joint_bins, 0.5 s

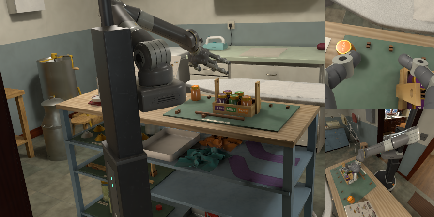R joints -104 62 -75 127 116 52 -13, 525 411 219, 58 44 -68, 62 -78 2, 61, tips 0 -43 176, 30 124 157, 0 41 178, -30 125 156. Torso joints 880. Base. Camera -437 -1302 645, 35 88 -31, 92 -40 -8

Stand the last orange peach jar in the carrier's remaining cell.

152 128 144 105 109 177 67 103 128 128 128 128 128 128 128 128 128 128 128 128 128 128 128 128
